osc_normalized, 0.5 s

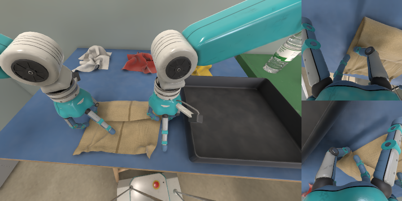R 327 -75 18, -1 0 -100, 17 99 0, 16, tips 0 -15 123, 96 0 109, 0 15 123, -94 0 111. L 356 154 18, 0 -1 -100, 80 -60 0, 16, tips 0 15 123, 96 0 109, 0 -15 123, -96 0 108. Base. Head -9 52. Camera 151 -11 343, 61 -9 -79, -15 -99 0

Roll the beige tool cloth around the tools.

[-0.006, -0.009, 0.152, 0.000, 0.000, 0.000, 0.74, 0.000, 0.000, 0.000, 0.000, 0.000, 0.000, 0.000, 0.000, 0.000, 0.000, 0.000, 0.000, -0.003, 0.020, 0.128, 0.000, 0.000, 0.000, 0.74, 0.000, 0.000, 0.000, 0.000, 0.000, 0.000, 0.000, 0.000, 0.000, 0.000, 0.000, 0.000, 0.000, 0.000, 0.000, 0.000, 0.000]
